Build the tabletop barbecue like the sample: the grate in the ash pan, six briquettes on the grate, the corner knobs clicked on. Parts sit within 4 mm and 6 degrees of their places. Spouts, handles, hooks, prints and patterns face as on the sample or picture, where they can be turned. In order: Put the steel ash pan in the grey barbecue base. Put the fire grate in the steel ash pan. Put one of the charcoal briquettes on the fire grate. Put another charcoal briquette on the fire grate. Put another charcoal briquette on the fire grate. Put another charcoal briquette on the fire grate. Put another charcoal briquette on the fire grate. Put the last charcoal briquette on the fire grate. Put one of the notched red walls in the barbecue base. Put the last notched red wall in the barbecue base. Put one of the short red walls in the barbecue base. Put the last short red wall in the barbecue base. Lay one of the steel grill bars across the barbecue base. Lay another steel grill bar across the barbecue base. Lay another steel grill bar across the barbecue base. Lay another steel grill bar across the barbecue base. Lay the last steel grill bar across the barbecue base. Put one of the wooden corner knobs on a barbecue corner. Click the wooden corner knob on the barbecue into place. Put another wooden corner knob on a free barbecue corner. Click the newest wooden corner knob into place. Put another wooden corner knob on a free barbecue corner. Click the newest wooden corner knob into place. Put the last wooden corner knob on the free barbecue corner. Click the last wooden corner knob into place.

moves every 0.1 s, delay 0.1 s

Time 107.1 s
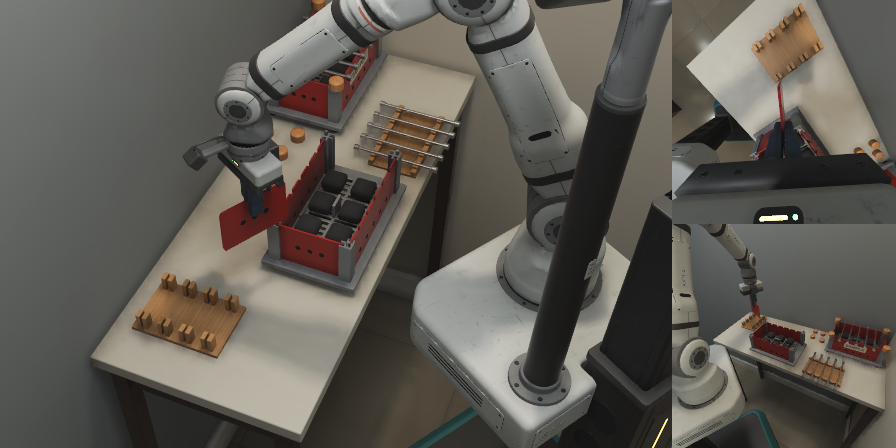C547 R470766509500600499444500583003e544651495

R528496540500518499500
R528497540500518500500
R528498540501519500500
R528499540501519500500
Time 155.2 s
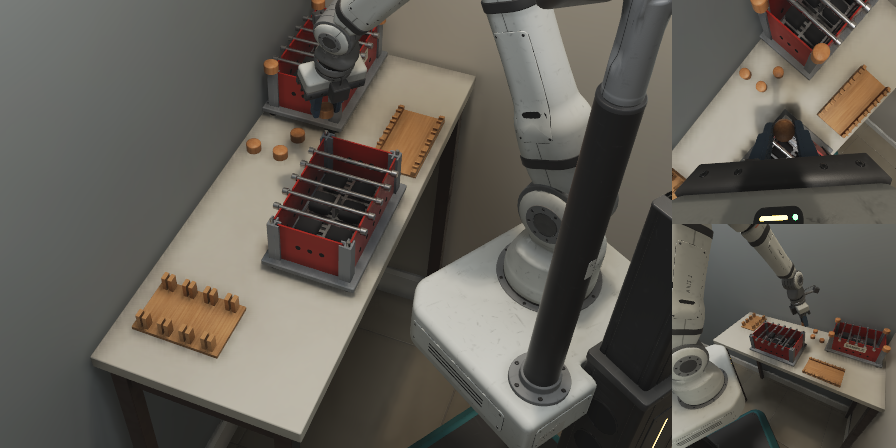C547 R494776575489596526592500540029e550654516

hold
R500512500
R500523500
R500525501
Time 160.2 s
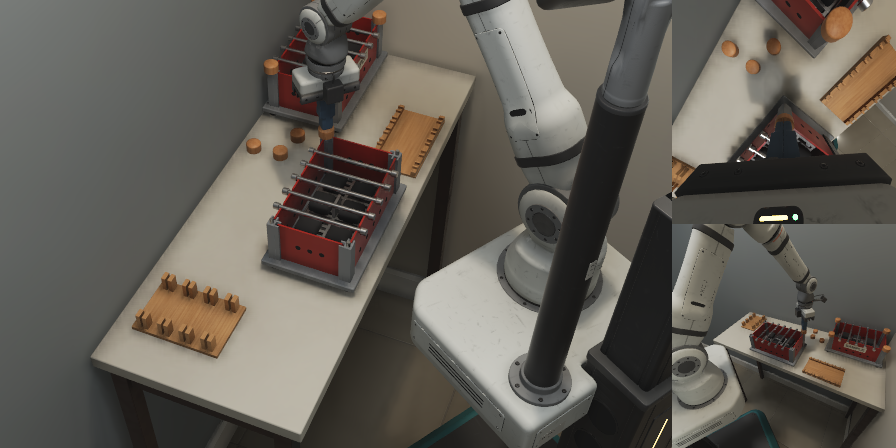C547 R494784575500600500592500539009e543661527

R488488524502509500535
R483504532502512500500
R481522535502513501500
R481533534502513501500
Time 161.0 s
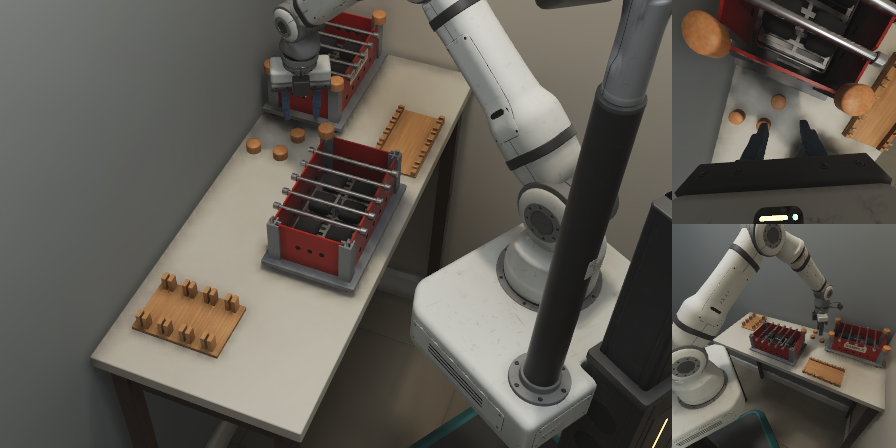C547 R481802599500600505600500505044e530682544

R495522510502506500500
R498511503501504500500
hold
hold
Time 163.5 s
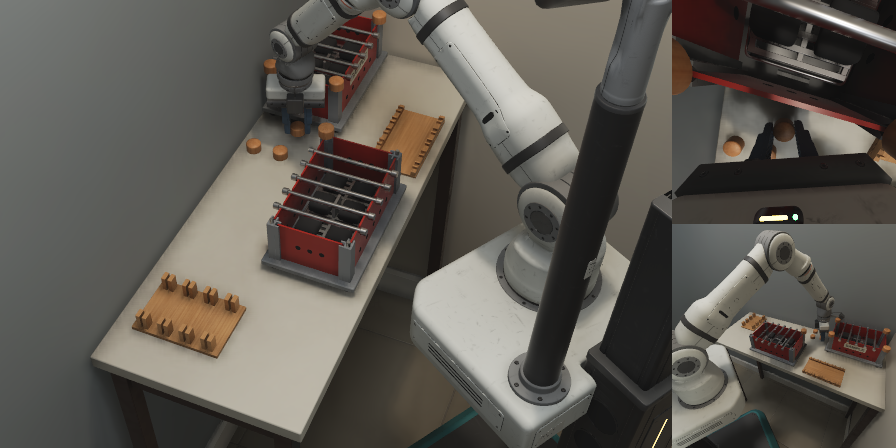C547 R480808601500600507600500500029e528686547

R514454486500497500500
R520456482500497500500
R525460478500497500500
R528465475499497500500
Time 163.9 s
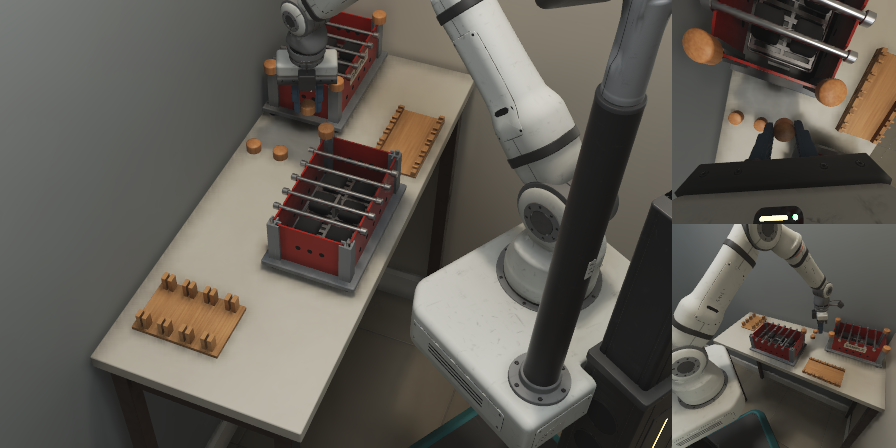C547 R488789594499600507600501504029e538670537

R531470473499497499500
R533474472
R535479470500498500500
R537482469500497500500
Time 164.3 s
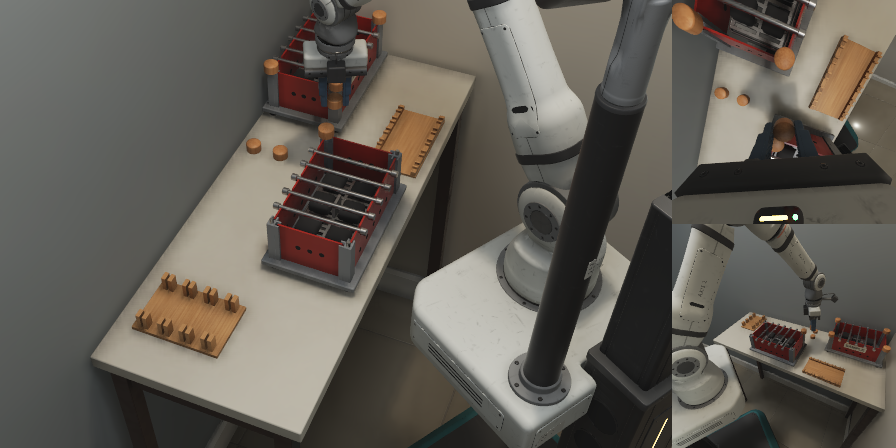C547 R502777582499600507600501508029e550657525

R539486468499497499500
R539490468499497499500
R538496469500497500500
R536501471500498500500
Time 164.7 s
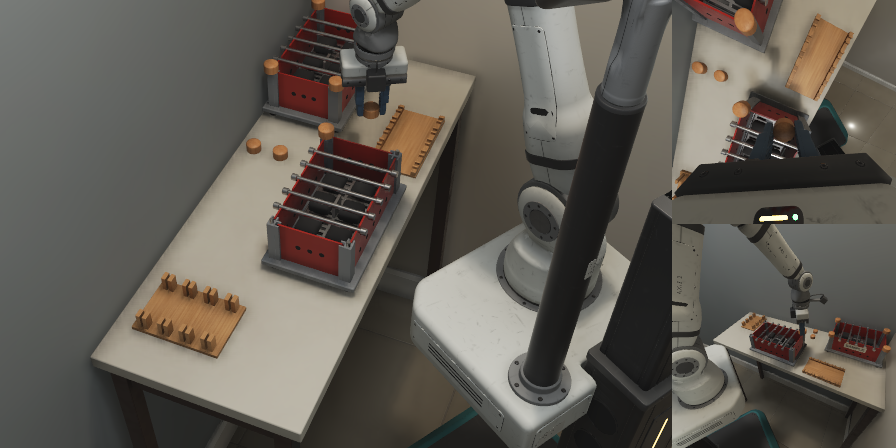C547 R519773568498600507599501513029e562649513

R527506478499498499500
R516510487
R507508495
R502503498500500500500
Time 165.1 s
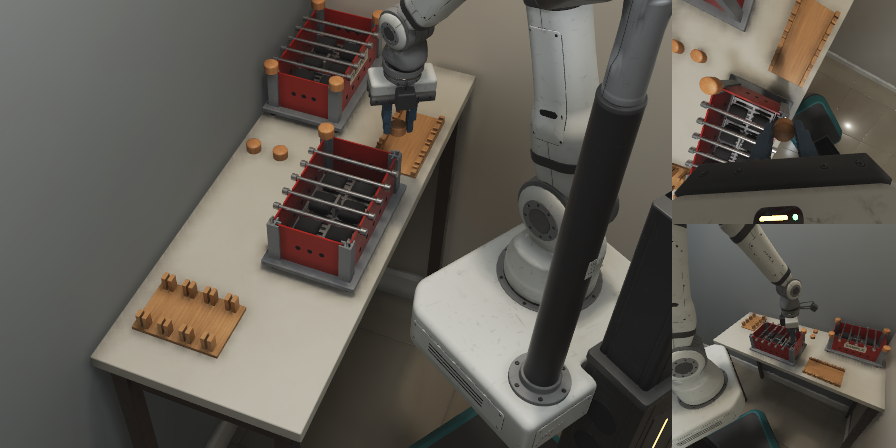C547 R527776562499600506599500514029e566648510

hold
hold
R500511500
R500522500
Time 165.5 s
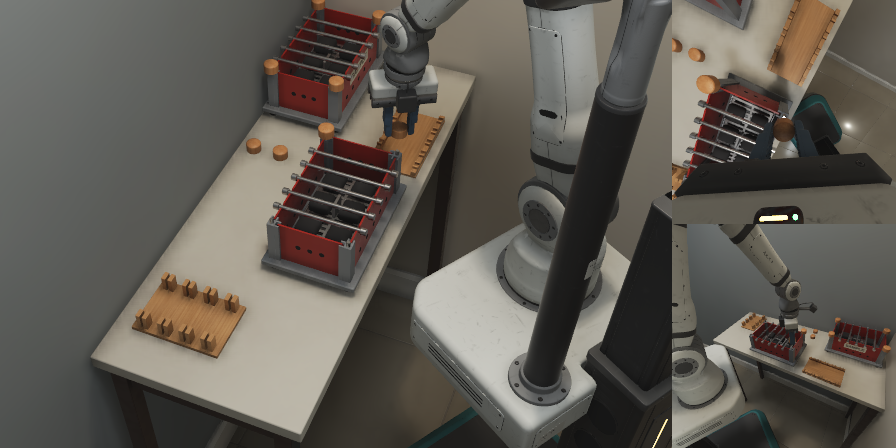C547 R527778562499600506599500514029e565648511

R500524501
R500519500
R500515499
R500512500
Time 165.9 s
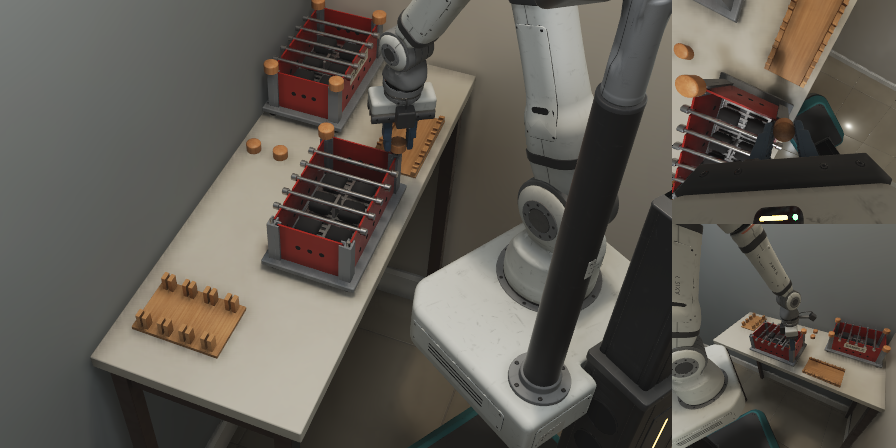C547 R527787562499600506599500514029e560651517

R500507500
R500502500
hold
hold
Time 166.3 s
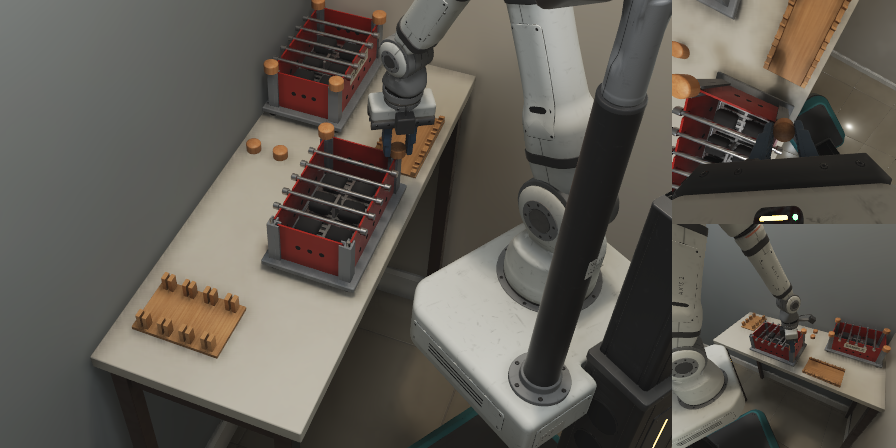C547 R527788562499600506599500514029e559652518

R500500500500500500510
R500500500500500501509
hold
R500500500500500500500
R500494500498500499500
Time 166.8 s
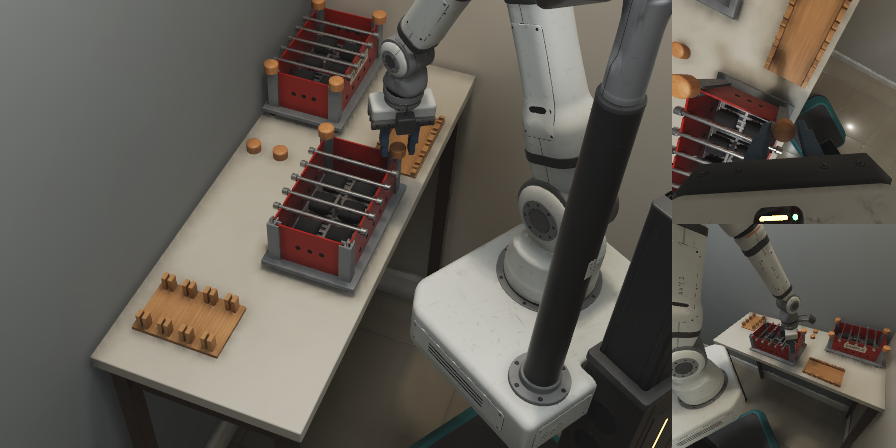C547 R527789562498600506599501514038e559652518

R500484500495500499500
R500482500495500499500
R500490499497500500500
hold
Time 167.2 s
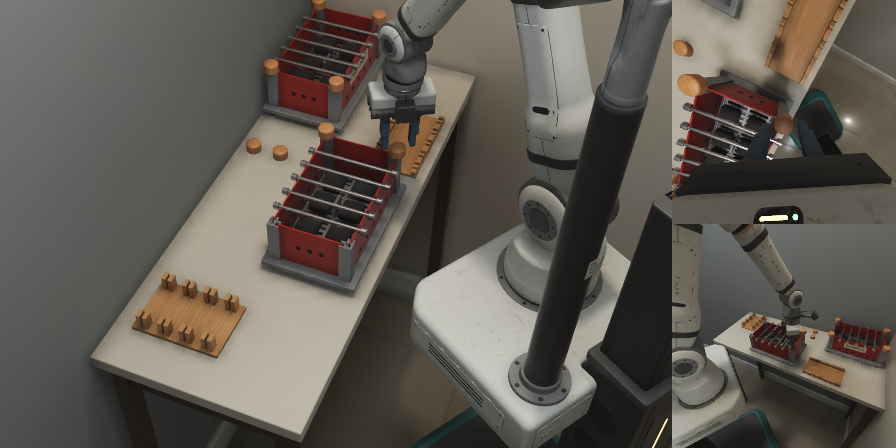C547 R527783562499600500599501514038e561650516

hold
hold
R500500500500500500462
hold
hold
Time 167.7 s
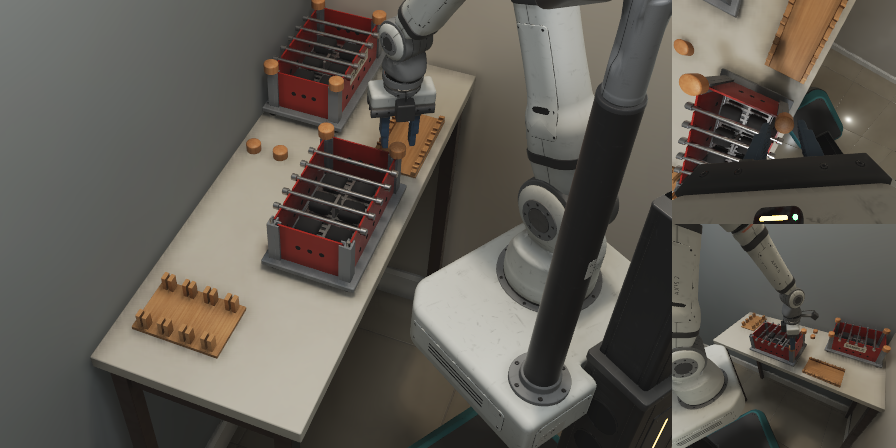C547 R527783562499600500599501514038e561650516

hold
hold
hold
hold
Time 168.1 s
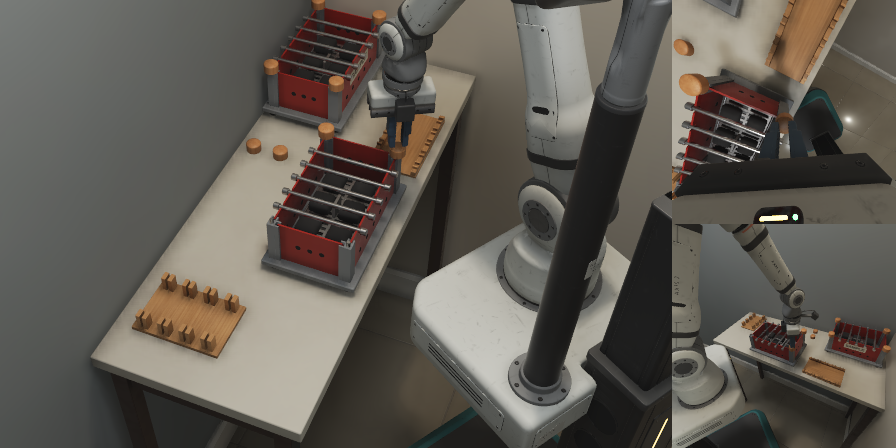C547 R527783562499600500599501514003e561650516

hold
R501503500
R501508500
R500512500
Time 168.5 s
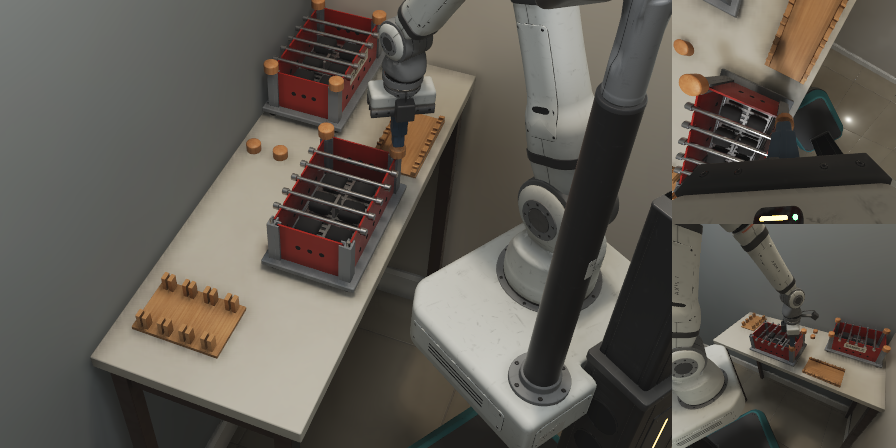C547 R527784562499600500599501514000e561651517

R500514499
R500517499
hold
hold
R500505499499500499540
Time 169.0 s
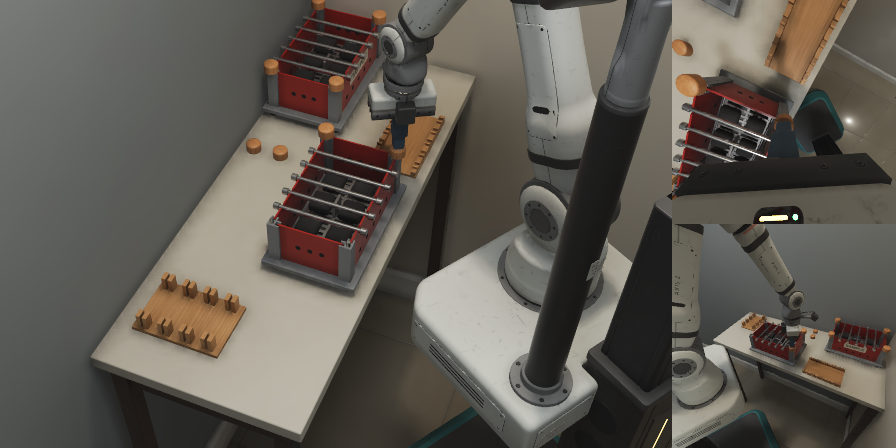C547 R527784562499600501599501514000e561651517

R498493500499499499540
R486481506500492501540
R474473513501486503540
R463480519502483504537
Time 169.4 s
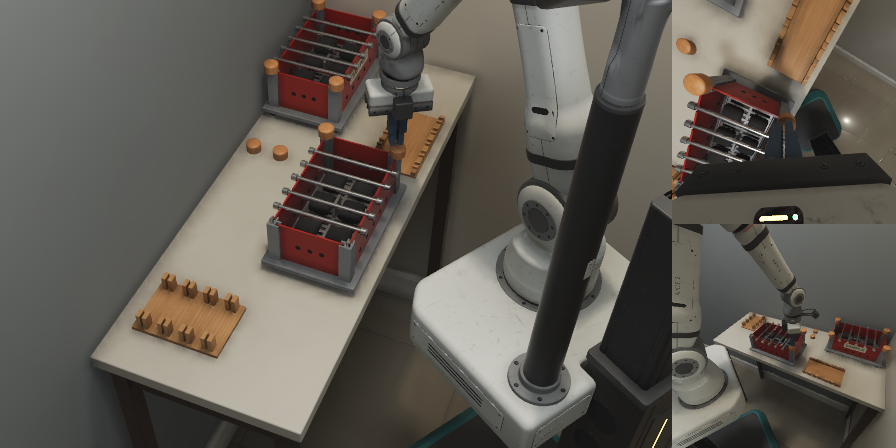C547 R523779563498600500598502522012e561650515

R457490522502481504500
R455498522502481503500
R455502522502482503500
R455507522502482503500
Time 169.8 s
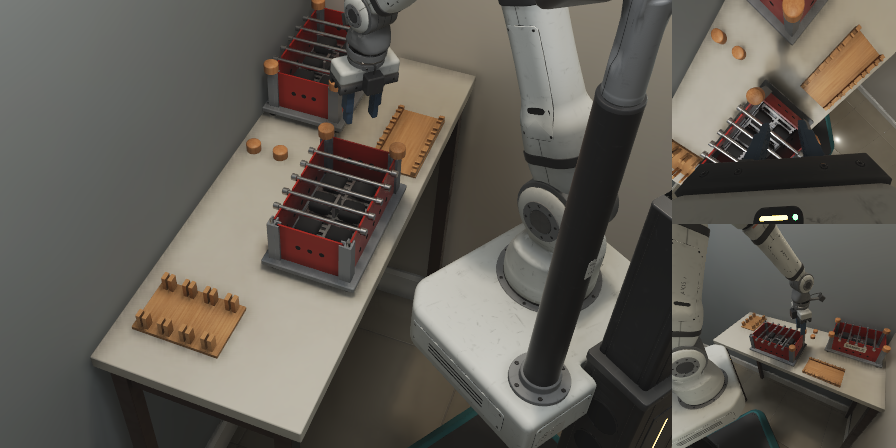C547 R505776572493600502588505548044e553654521

R456510522503482503500
R456513521503482504500
R457516521503482504500
R459520521504482503500
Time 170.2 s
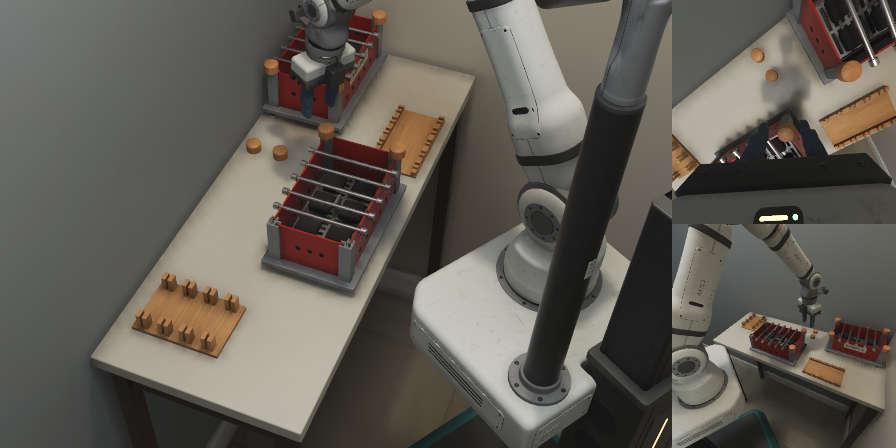C547 R486780582488599503572506570044e541664530

R460523519504482503500
R463527517504482503500
R466532516504482503500
R470536513504482503500
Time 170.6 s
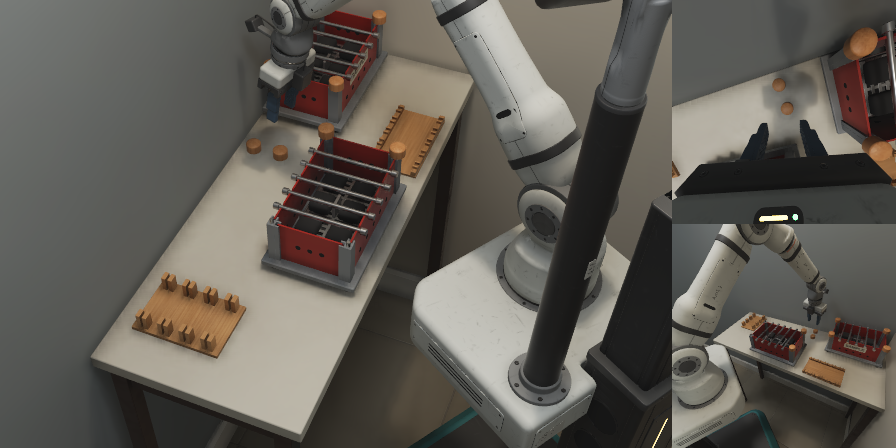C547 R469791590484599505550504587044e530676538

R475537511505483503500
R484532507504487503500
R492523504503491502500
R497512502
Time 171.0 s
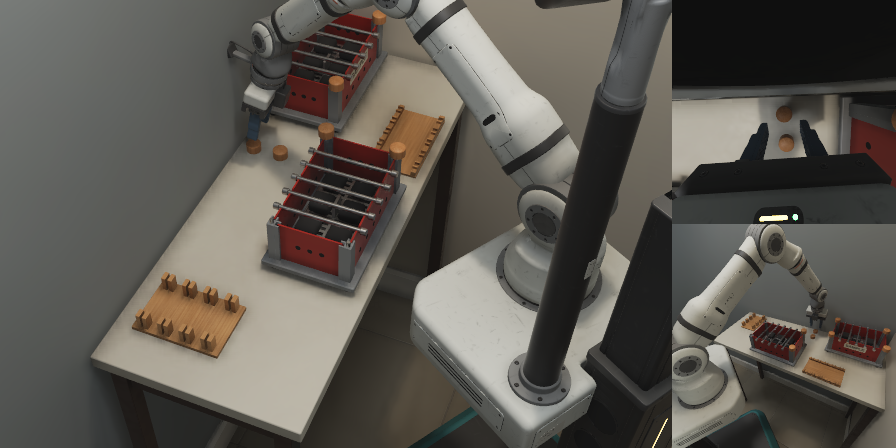C547 R460806594479598506529501596044e523687543

hold
hold
hold
hold
R498509500
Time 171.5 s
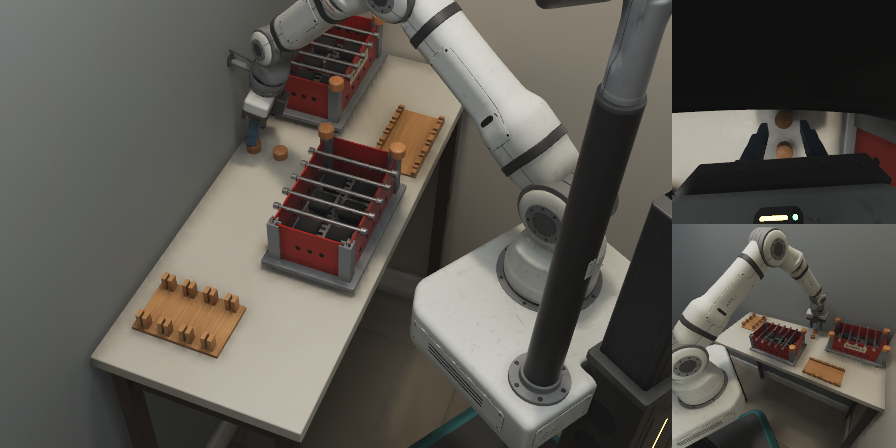C547 R460808594479597506527500596044e523688543

R496518500
R496521501
R496517501
R498510501
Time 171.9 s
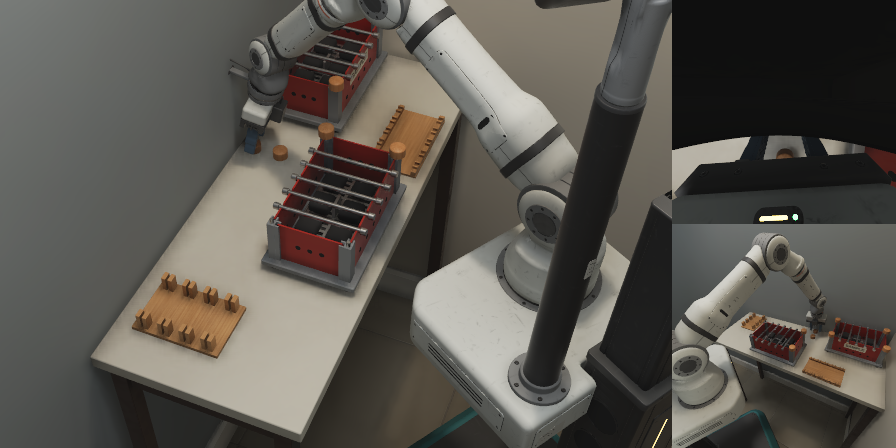C547 R458815594479598506527500596044e520693545

hold
R500500500
hold
R500500499500500500482
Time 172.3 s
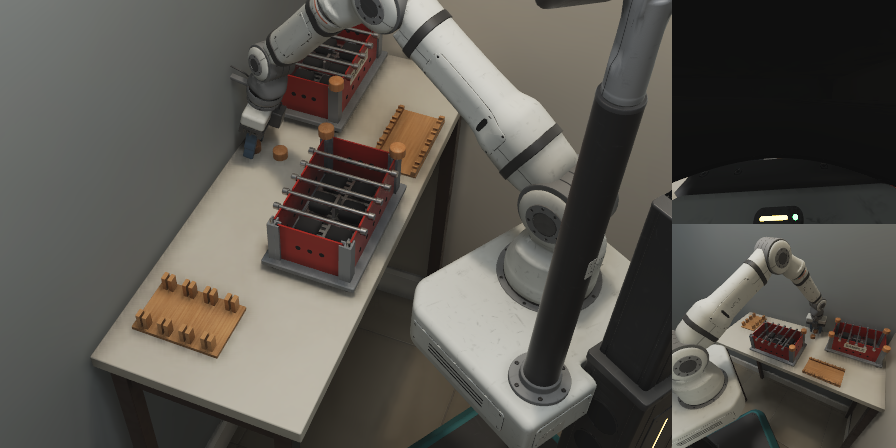C547 R458816594479597506527500596044e520694545

hold
hold
hold
R501498500500499500500
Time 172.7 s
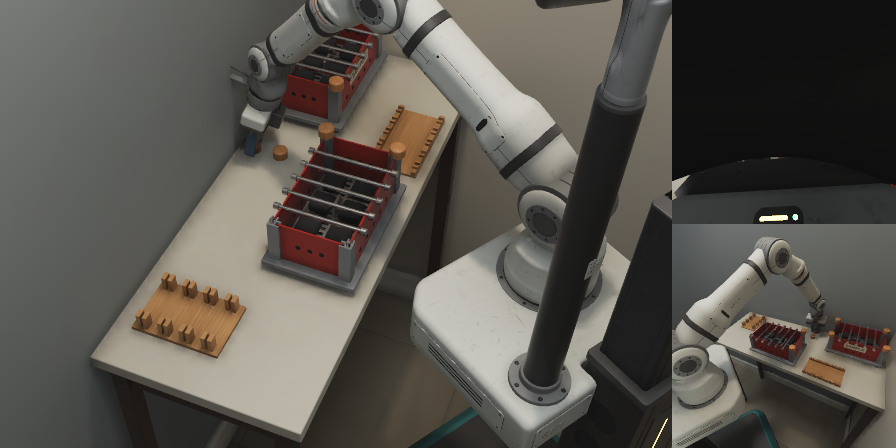C547 R458816594479597506528500596029e520694545

R503489497500498500500
R505478493500497500496
R507469480500493500500
R509466468500490499500
